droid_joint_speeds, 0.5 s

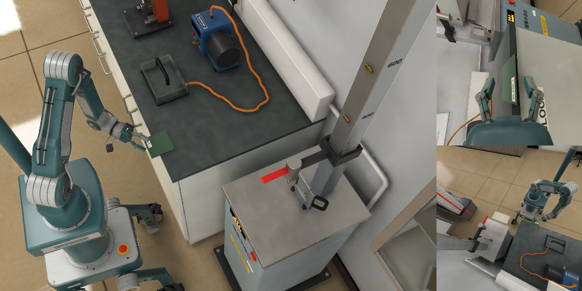R joints -60 48 129 -76 76 70, 335 175 17, 71 -66 -24, -37 -5 -93, 50. Base. Camera 334 -702 1439, 16 48 -86, 95 -32 0

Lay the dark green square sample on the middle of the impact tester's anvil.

[0.08, 0.02, -0.04, -0.08, 0.00, -0.02, 0.29, 0.000, 0.000, 0.000]
